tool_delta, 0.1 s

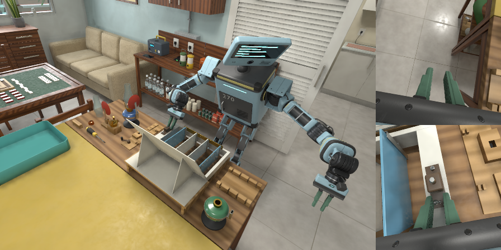R -59 844 1115, -33 85 -42, -80 -1 61, 19. L 602 751 499, -28 89 -36, -78 1 63, 22. Base. Camera 942, 4 59 80, 100 -7 0

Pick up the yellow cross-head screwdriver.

R509500485 L495521498497501505500 B500500500
